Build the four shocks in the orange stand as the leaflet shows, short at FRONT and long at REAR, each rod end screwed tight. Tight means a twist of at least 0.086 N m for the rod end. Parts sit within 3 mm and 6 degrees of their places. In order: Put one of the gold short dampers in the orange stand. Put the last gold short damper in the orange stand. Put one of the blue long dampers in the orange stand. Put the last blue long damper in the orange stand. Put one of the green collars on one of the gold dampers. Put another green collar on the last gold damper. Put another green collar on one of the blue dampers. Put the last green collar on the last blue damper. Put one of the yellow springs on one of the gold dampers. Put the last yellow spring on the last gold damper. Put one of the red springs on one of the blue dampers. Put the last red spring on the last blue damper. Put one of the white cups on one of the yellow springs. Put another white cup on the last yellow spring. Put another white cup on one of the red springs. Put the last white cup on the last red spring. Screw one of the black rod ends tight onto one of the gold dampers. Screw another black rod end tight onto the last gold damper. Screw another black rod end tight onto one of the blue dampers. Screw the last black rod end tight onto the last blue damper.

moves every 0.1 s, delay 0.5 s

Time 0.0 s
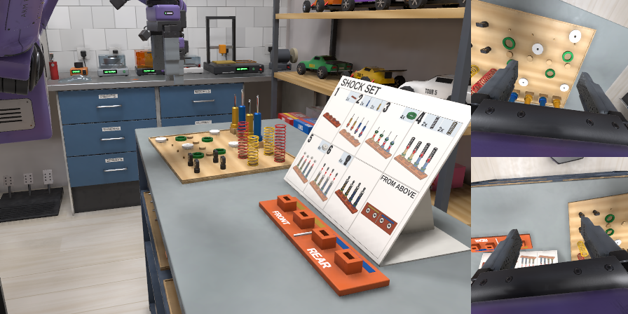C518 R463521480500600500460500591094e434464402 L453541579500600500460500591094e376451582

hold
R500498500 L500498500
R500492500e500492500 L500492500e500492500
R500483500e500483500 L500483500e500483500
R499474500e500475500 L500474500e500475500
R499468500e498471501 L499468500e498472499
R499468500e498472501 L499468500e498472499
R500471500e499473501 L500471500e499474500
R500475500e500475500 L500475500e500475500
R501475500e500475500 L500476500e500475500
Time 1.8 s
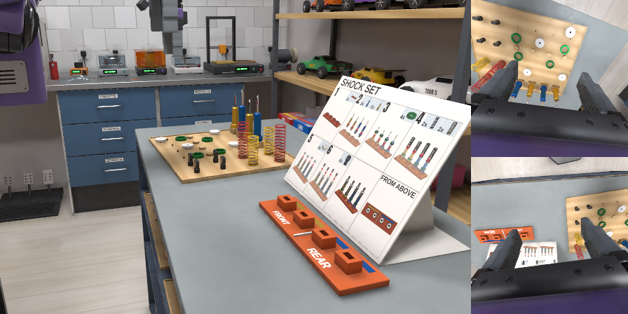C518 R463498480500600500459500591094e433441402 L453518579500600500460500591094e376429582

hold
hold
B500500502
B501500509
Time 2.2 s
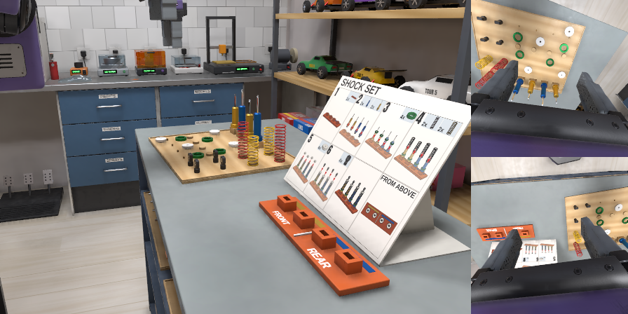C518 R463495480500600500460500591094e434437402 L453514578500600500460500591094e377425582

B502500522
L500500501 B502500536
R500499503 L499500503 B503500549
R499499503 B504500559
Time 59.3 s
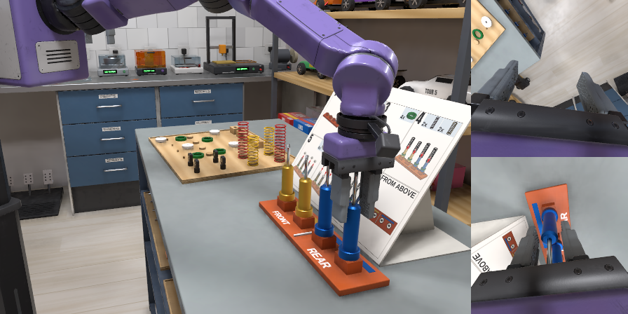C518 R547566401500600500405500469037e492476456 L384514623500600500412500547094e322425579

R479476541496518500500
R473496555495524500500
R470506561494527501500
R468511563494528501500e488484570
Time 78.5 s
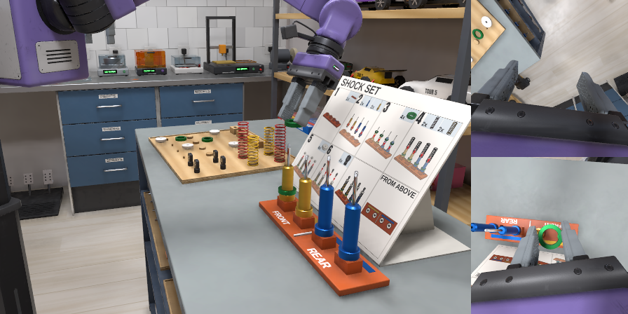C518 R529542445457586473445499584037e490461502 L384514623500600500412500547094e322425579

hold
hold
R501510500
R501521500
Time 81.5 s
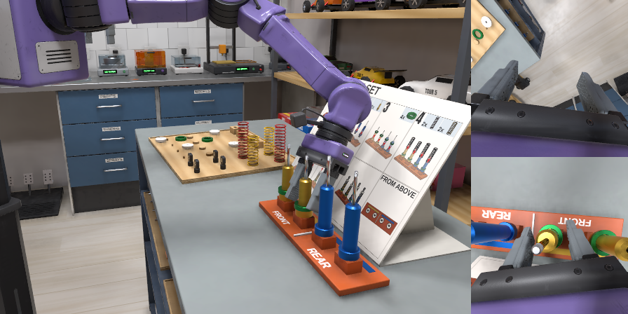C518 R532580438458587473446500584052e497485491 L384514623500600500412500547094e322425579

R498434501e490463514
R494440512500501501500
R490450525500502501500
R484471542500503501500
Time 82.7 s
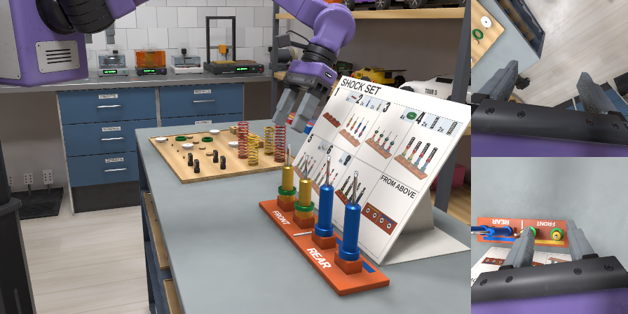C518 R524546461457587475451501587052e485458513 L384514623500600500412500547094e322425579

R475513564501505501500
R475514564500505501500
R475514564500506501500
R476513564500506500500e479502519
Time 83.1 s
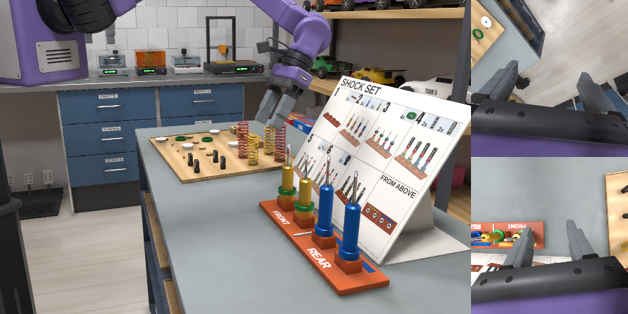C518 R516551483455587478457501590052e477456524 L384514623500600500412500547094e322425579

R476513564501506500500e480503518
R476513564501505500500e481505517
R476513564501505501500e483505515
R476513564500506501500e485507514
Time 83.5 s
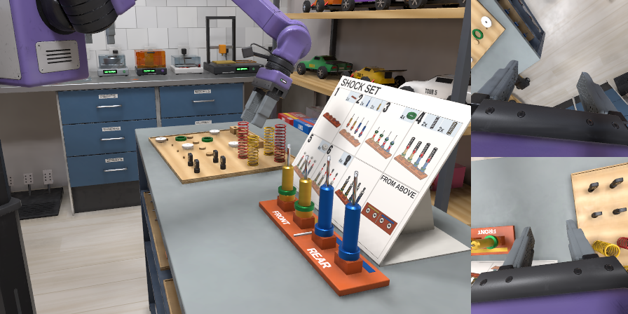C518 R508555505454586480462501592052e469455531 L384514623500600500412500547094e322425579

R476513564500506501500e486508513
R476513564500506500500e487509512
R476513563501505500500e488511511
R476512564501505500500e489513511
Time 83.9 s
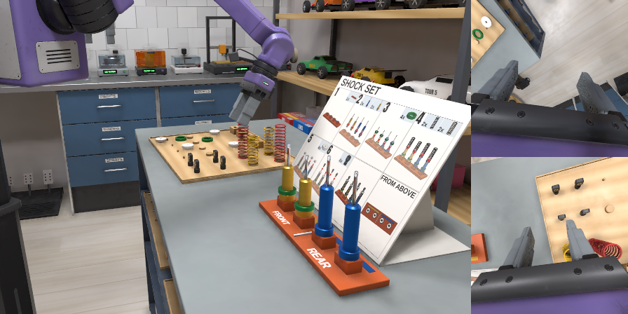C518 R500559527453587484468500595052e462457537 L384514623500600500412500547094e322425579

R476512563501505500500e491516511
R476513564501506500500e492518511
R477513563501506500500e493520510
R476513564501506500500
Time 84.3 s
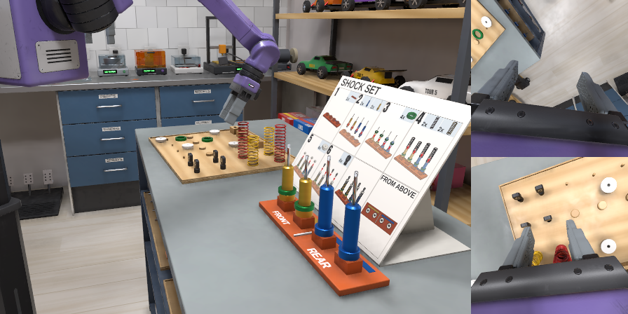C518 R491564549452587486474501597052e457460542 L384514623500600500412500547094e322425579

R477514562500505500500
R479521557501505500500
R482529548501504500500
R488533532501503500500
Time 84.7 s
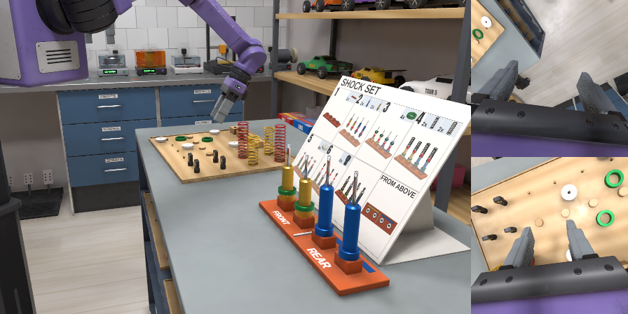C518 R483568570451587490480500598052e454466545 L384514623500600500412500547094e322425579

R494530517
R498521506
R500510501501501500500
hold
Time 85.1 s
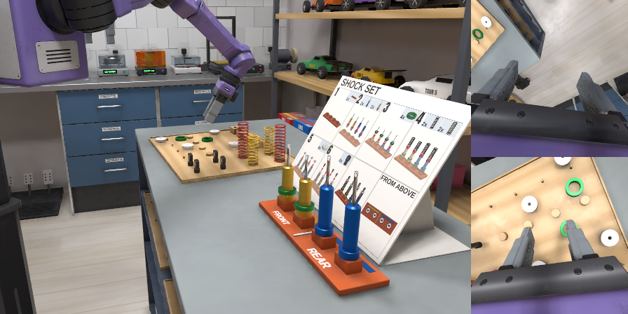C518 R476574590451587492486501599052e454477548 L384514623500600500412500547094e322425579

hold
hold
R500505501
R500510501
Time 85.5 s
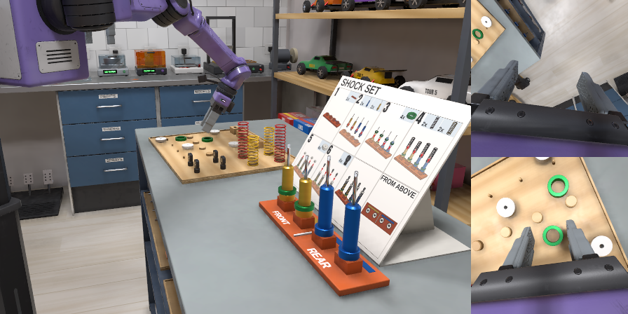C518 R474582595450587493487500599052e455486548 L384514623500600500412500547094e322425579

R500516501
R500517501
R500516500
R500512500
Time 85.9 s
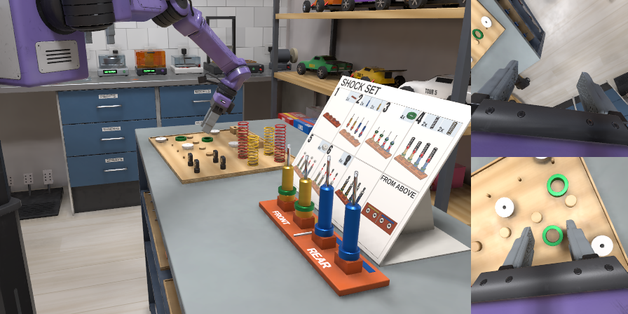C518 R474583595450587494487500599052e456486548 L384514623500600500412500547094e322425579

R500507500
hold
R500501500
hold
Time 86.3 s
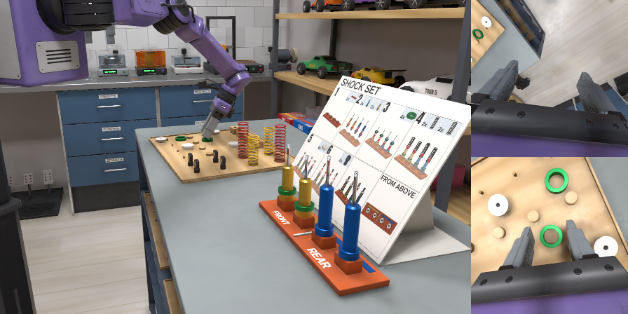C518 R474588595450586494487500599052e457492547 L384514623500600500412500547094e322425579

R500500500500500500460
R500500500500500500460
R500500500500500500463
hold
hold
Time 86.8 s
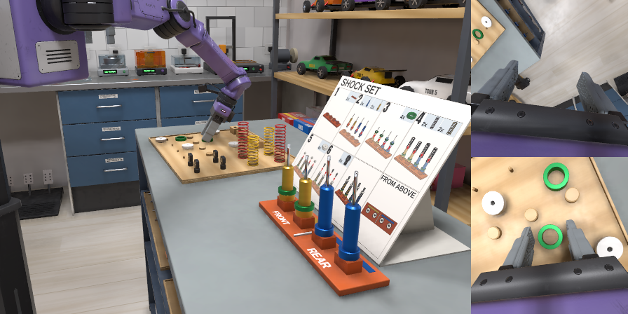C518 R474590595450587494487500599052e457493547 L384514623500600500412500547094e322425579

hold
R500491500
R500480500e495481504
R501461499e490465506 Le500500500
R502449494500499500500
R506446481500498500500
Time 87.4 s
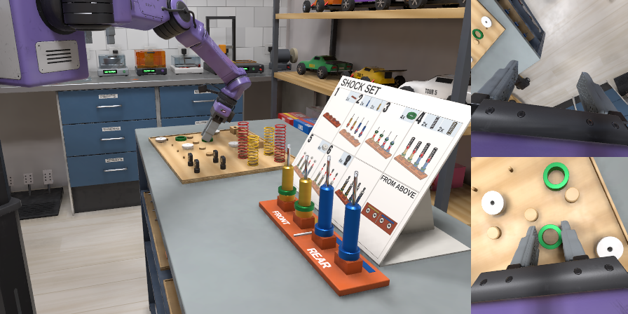C518 R474590595450587494487500599037e457493547 L384514623500600500412500547094e322425579

R512452464499496500500
R517465449499494501500
R521475439499492501500
R523483435499492501500e502472490
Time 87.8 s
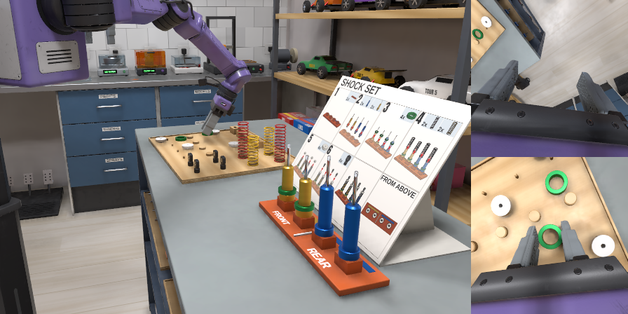C518 R475580595451587494487500599037e454483548 L384514623500600500412500547094e322425579

R524485433499492500500e502477491
R523486433499492500500e504481491
R523486433499492500500e506483490
R523486433499492500500e508485489
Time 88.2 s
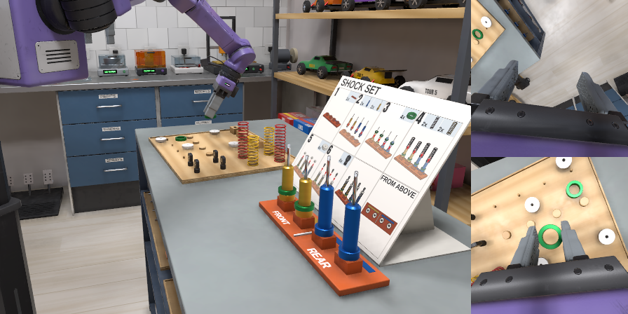C518 R480566580451587491482499598037e453467546 L384514623500600500412500547094e322425579

R524486433500492500500e510487488
R524486433500492500500e511489488
R524486433499492500500e513491488
R524486433499492500500e514493488
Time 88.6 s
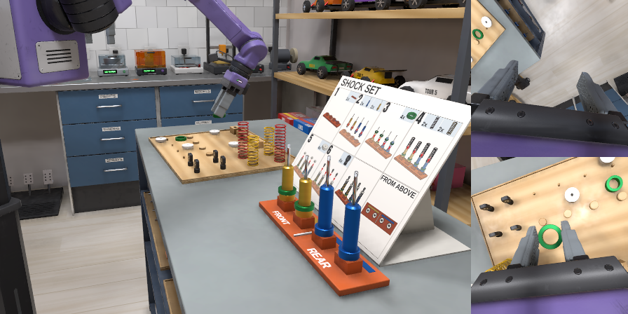C518 R488561557452587487473500596037e454459543 L384514623500600500412500547094e322425579

R524486433499492500500e516495487
R523486433499492500500e517496486
R524486433499492500500e518497485
R524486433499492500500e519498484
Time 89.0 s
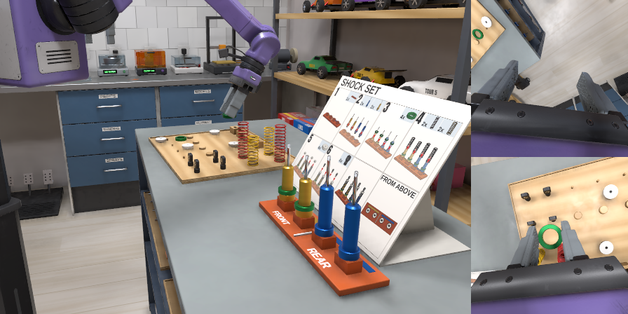C518 R496556535454587483464499593037e458454538 L384514623500600500412500547094e322425579

R524486433499491500500e521500483
R524486433499491500500e521501482
R524486433499492500500e522502480
R524486433499492500500e523503478
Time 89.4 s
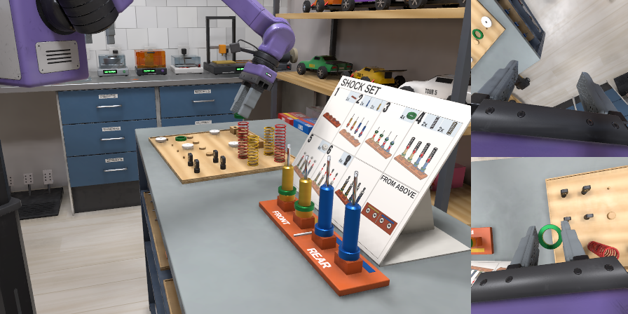C518 R504551512455587478456500590037e463452534 L384514623500600500412500547094e322425579

R524486433500492499500e524503475
R524486433500492499500
R525486432499492499500
R525486433499492500500
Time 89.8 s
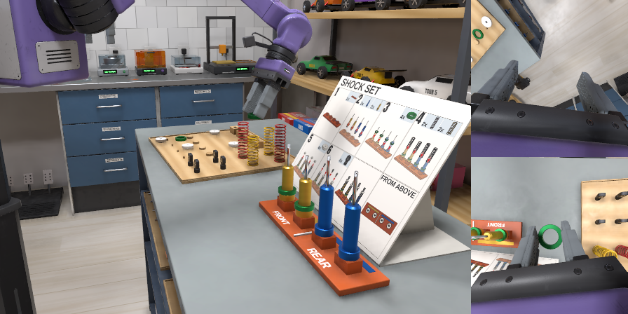C518 R513546489457586474448499585037e471452527 L384514623500600500412500547094e322425579

R525486433499492500500
R525486433499492500500e521509465
R524486432499491499500e520510464
R524486432499491499500e519511461
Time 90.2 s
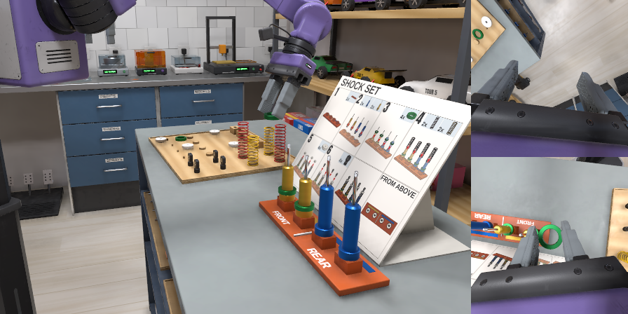C518 R521542467460587471440499580037e479453518 L384514623500600500412500547094e322425579

R524488434499492499500e517512458
R522500440499493499500
R519514449499494499500
R512525466
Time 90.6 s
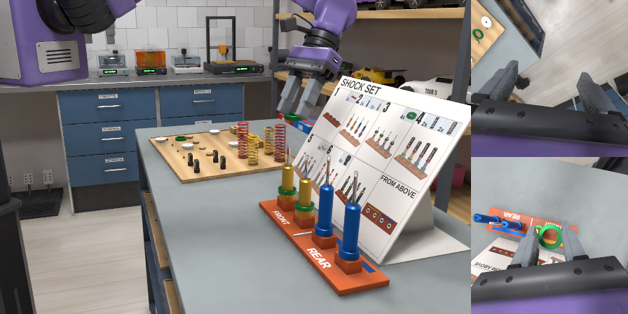C518 R529537444462587467433499574037e487455505 L384514623500600500412500547094e322425579

R507527482499497500500
R503520494
hold
hold
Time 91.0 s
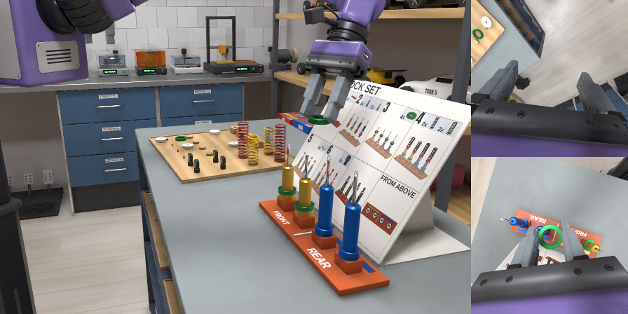C518 R537536423465587464427499569037e493460490 L384514623500600500412500547094e322425579

R499500500
hold
R500502500
R500509500
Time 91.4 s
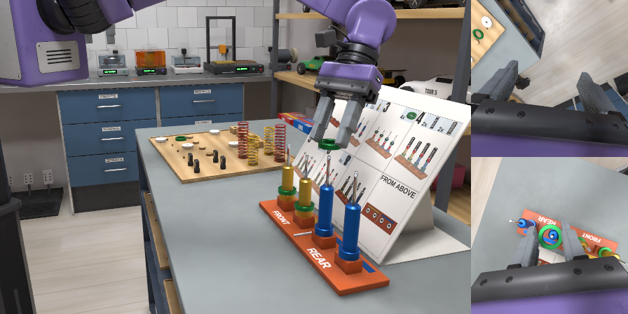C518 R539543419466586463426500567037e495465486 L384514623500600500412500547094e322425579

R500519500
R500533500
R500542500
R500539500
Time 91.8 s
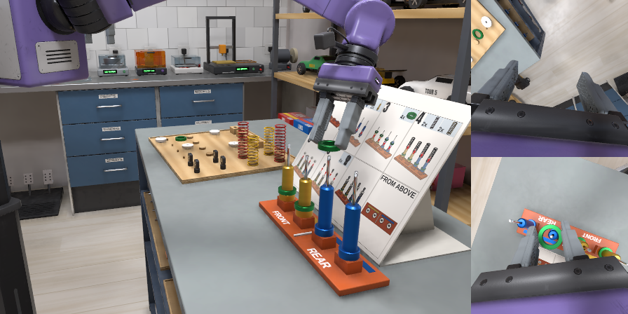C518 R539544419466586463426500567037e495465486 L384514623500600500412500547094e322425579

R500529500500500499500
R500520501
R499516501
R500522501
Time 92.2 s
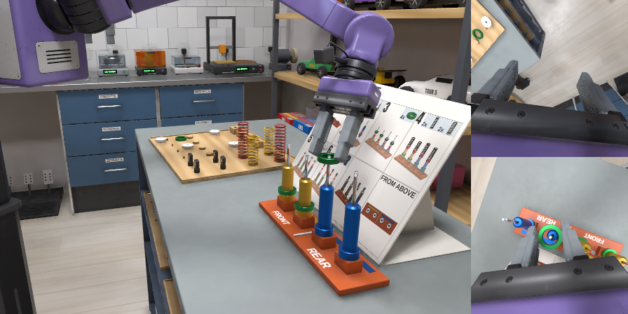C518 R539553419466586463426500567037e496470484 L384514623500600500412500547094e322425579

R500530500e503521494
R500538499e502526493
R500540499
R500533499
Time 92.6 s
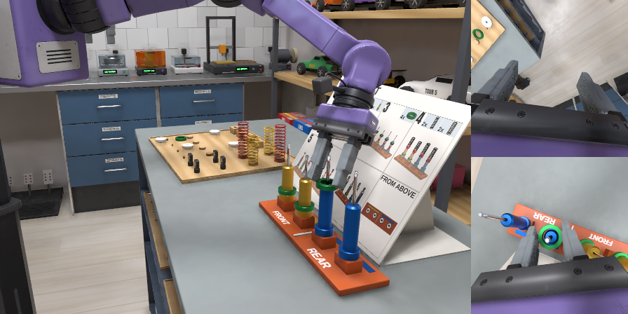C518 R539562419466586462426500567037e497475483 L384514623500600500412500547094e322425579

R500522500
R500510501
hold
hold
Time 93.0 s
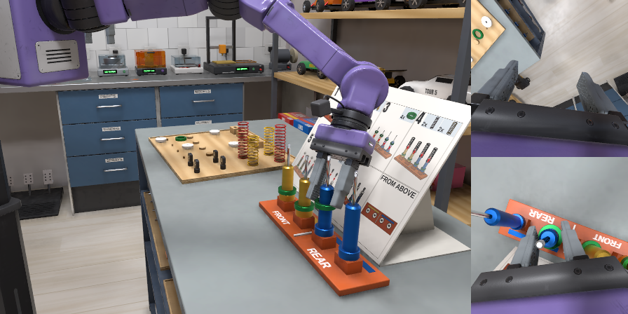C518 R539574419466586462426500567037e498483480 L384514623500600500412500547094e322424579

R500500500
hold
R500500500500500500515
hold
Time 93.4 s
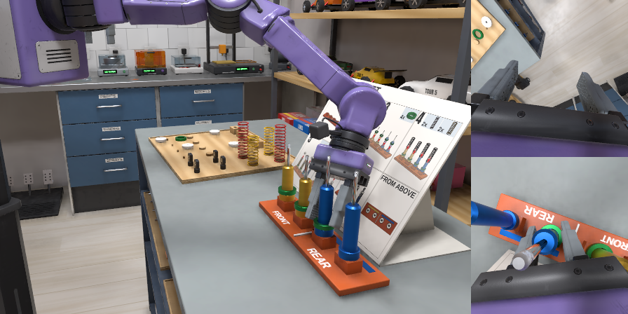C518 R539580419467586463426500567037e498487478 L384514623500600500412500547094e322424579

hold
hold
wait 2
R500489500
R500477500
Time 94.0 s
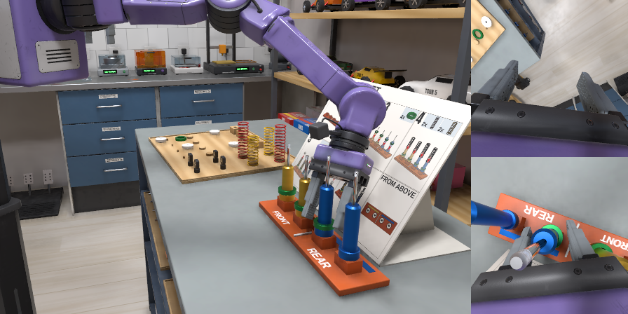C518 R539580419467586463426500567052e498487478 L384514623500600500412500547094e322424579

R500458500
R499443500
R499432500
R498429501
R496430505500501501500e490462518
R493437513500502501500e488465522
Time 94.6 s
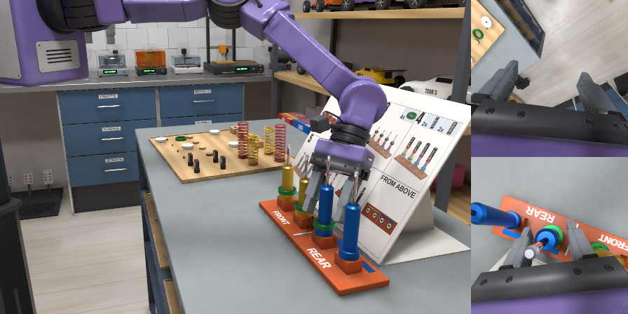C518 R539573419467587463426500567052e498482480 L384514623500600500412500547094e322424579

R485457530500505501500e487471531
R477480547500508501500
R471500559500510501500
R469509564500510501500
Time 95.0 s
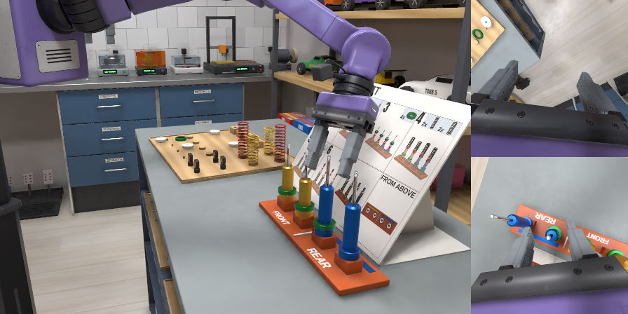C518 R538550419467587463426501567052e495467486 L384514623500600500412500547094e322424579

R468514565500510501500
R468515565500510501500e480492541
R468515564500510501500e479495539
R468515564500510501500e478495536
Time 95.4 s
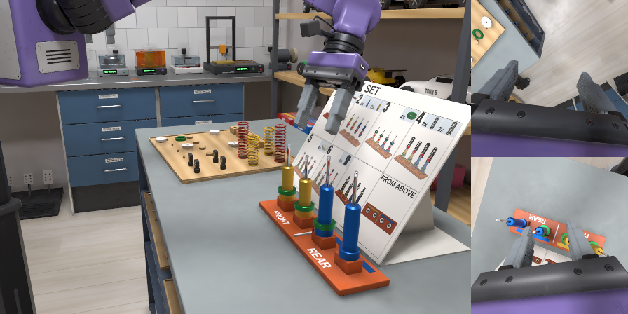C518 R532539432465587465431501572052e490458498 L384514623500600500412500547094e322425579

R468515565501511501500e476494532
R468516565501511501500
R468516565501511501500
R468515564500510501500
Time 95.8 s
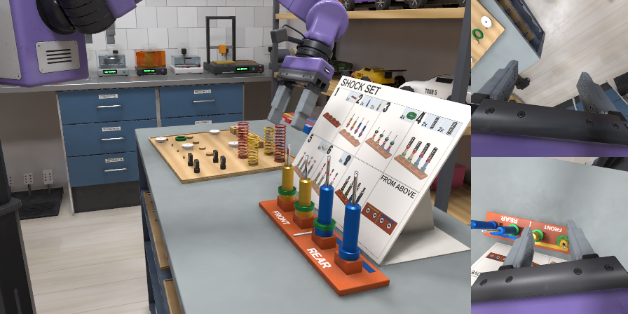C518 R521544454461587469439501580052e483454513 L384514623500600500412500547094e322424579

R468515565500510501500e475496524
R467515565500510501500e475498522
R467516565501510501500e476499520
R468515565501510501500e477499517
